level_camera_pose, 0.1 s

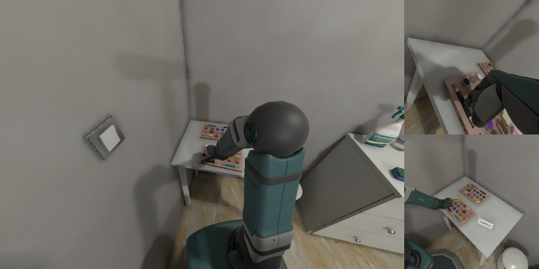R 48 656 490, 0 100 2, -20 -2 98, 0, tips 21 44 80, 18 44 123, 7 43 75. Base. Camera 687, 0 68 73, 100 0 0
R512664372500600502480498598000t500500500i500500500m500500500 B500500500

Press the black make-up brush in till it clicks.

R512662374500600500480500598000i499508503 B500500501
